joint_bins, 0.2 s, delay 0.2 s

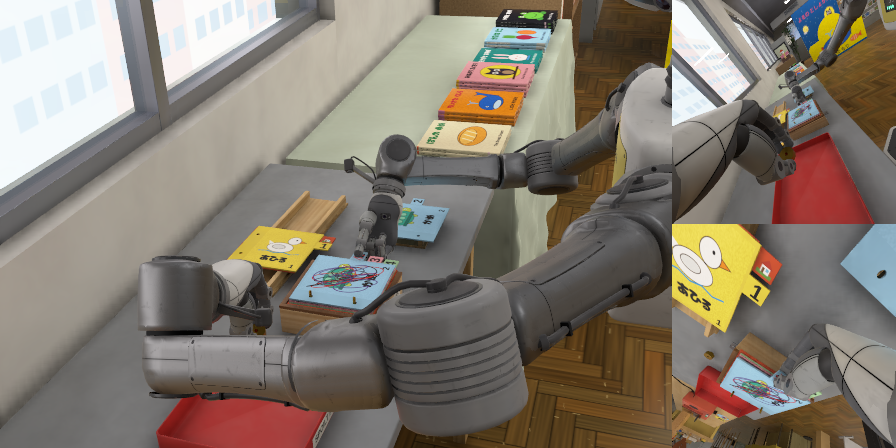R joints 25 44 -24 88 -82 76 -71, 565 -138 63, 0 100 -4, 0 -4 -100, 0, tips 17 43 134, 18 55 135, 7 47 75, -11 44 67. L joints 74 89 -91 95 -18 57 89, 554 315 213, 0 -31 -95, -17 94 -30, 16, tips 16 -33 134, 25 -65 135, 7 -65 134, -11 -47 60. Torso joints 651. Base. Camera 139 1069 816, 32 -82 -47, -94 -34 -5

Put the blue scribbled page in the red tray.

131 129 132 132 128 132 135 0 128 128 128 128 128 128 128 128 126 128 128 127 128 128 128 128 128 128 128 3 128 128 128 128 128 128 128 128 128 128 128 128 128 128 128 128
